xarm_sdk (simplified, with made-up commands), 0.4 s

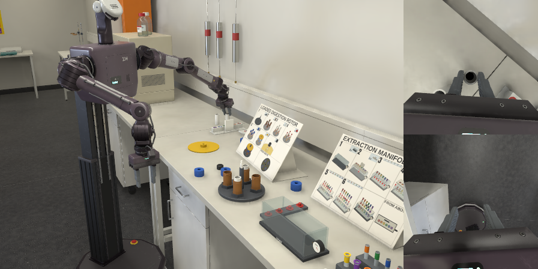R 556 -302 143, 0 0 -100, -37 -93 0, 53. L 177 904 75, -5 45 -89, 99 11 0, 29. Base. Camera 1566 -1317 810, -56 77 -32, 81 58 -2
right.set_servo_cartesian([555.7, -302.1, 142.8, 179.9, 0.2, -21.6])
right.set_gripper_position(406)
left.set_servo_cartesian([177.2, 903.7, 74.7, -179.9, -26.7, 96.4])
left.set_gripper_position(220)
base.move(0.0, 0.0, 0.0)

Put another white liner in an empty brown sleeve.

right.set_servo_cartesian([555.9, -302.1, 142.7, 179.9, 0.3, -21.6])
left.set_servo_cartesian([180.5, 899.8, 120.1, -180.0, -27.2, 92.7])
left.set_gripper_position(0)
base.move(-0.2, 0.1, 0.0)
